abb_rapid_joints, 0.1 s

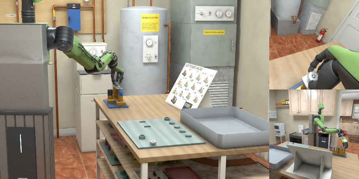R joints 54 19 45 -64 33, 731 -383 953, 10 12 -99, 75 -66 0, 17, tips 12 30 124, 27 62 125, 3 63 125, -10 41 57. Torso joints 743. Base. Camera -1938 -565 1401, 98 2 -18, 2 -100 0
MoveAbsJ [53.8,18.7,45.3,-64.1,33.0], vmax, fine, tool0;
g_MoveTo 16.9;
Set_thumb [12.5,30.5,123.6];
Set_index [26.9,61.9,125.2];
Set_middle [2.6,62.9,124.7];
Set_ring [-9.8,40.8,57.5];
Set_torso [743.2];
Set_base [0.0,0.0,0.0];

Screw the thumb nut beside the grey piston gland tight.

MoveAbsJ [53.8,18.8,45.5,-64.3,33.1], vmax, fine, tool0;
g_MoveTo 21.4;
Set_thumb [13.0,27.3,123.6];
Set_index [25.5,63.9,125.2];
Set_middle [4.0,66.7,124.7];
Set_ring [-9.8,40.0,59.5];
Set_base [0.0,0.0,-0.1];
